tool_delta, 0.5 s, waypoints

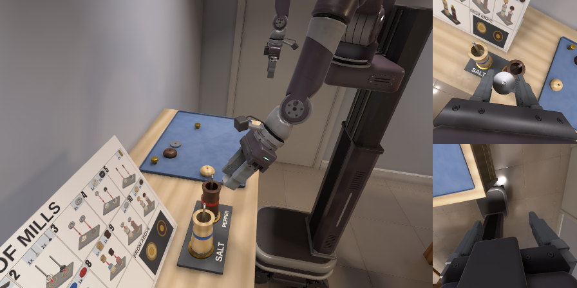R 287 367 1285, 0 100 0, 16 0 99, 94. L 66 413 523, -56 83 -6, -12 -1 99, 44. Base. Camera 1431, 4 52 85, 100 -8 0

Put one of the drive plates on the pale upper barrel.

R500500500 L541439510505501493490 B500500500
